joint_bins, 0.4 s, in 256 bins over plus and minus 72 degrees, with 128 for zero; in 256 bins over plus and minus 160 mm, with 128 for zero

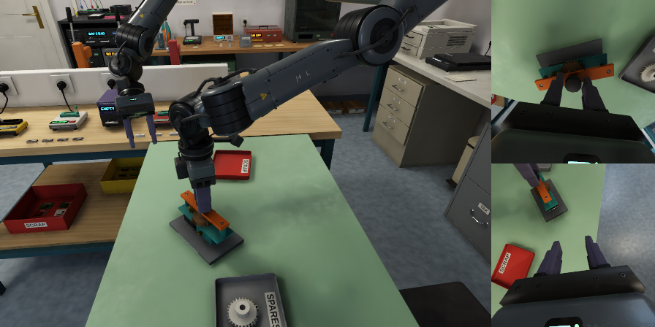R joints 81 37 -127 62 -13 35 -116, 621 -231 1017, 18 61 -77, 96 -28 0, 46. L joints 51 -10 -24 26 -45 -71 45, 604 25 967, 0 -1 -100, 36 93 0, 37. Torso joints 635. Base. Camera 854 489 1401, -53 -65 -54, -77 63 -1

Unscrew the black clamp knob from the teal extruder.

128 128 128 128 128 128 128 124 137 127 116 113 119 142 52 100 127 128 128 128
